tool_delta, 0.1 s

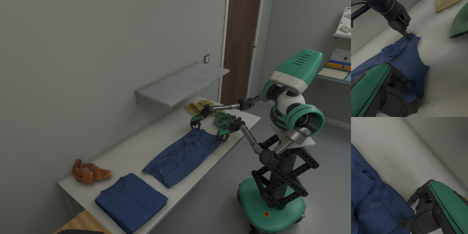R 140 1154 1667, 4 100 -1, -90 4 44, 14, tips 15 26 125, 15 68 126, 6 44 74, -10 40 66, -21 39 59. L 329 1152 1511, -6 100 3, 90 7 -42, 15, tips 15 -26 124, 15 -69 125, 6 -43 74, -10 -40 66, -21 -39 59. Base. Camera 1170, -1 53 85, 100 2 0

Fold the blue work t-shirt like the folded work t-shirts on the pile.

R500499499500500500493t500505500i500494500m500500500r500500500l500500500 L499498500500500500494t500496500i500504500m500499500r500500500l500500500 B500500500
